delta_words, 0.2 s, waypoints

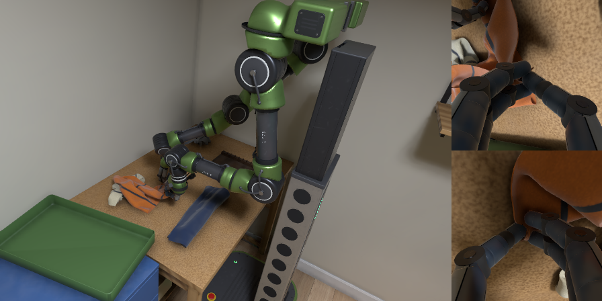R -175 916 1156, -10 99 -6, -49 -10 -87, 0, tips 0 -8 147, 12 6 148, -12 7 147. L -129 848 983, -30 84 45, 54 54 -65, 0, tips 0 4 145, 12 -5 148, -12 0 145. Base. Camera 939, 7 52 85, 99 -13 0

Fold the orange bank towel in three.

R right 5 up 17 away 8 tipaway 0t500527484i500478488m500480490 L right 0t500478487i500522489m500512494 B500500500
